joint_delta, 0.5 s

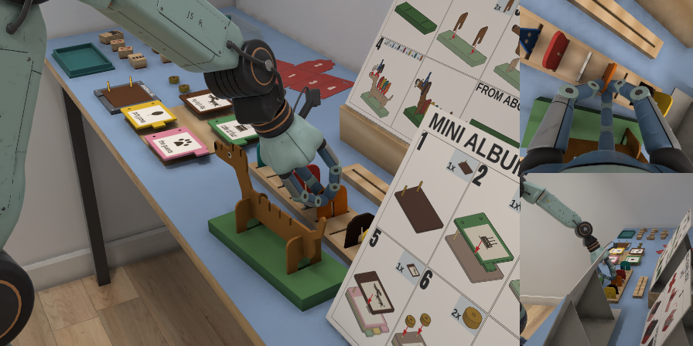R joints -7 1 119 -24 21 124, 492 30 861, 47 -6 -88, -13 -99 0, 2, tips 0 -12 147, 6 4 146, -6 4 147. Torso joints 93. Base. Camera -113 -779 1429, 46 75 -46, 84 -55 -5

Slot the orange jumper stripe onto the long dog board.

R508460496558537428520t500523485i475485479m526485477
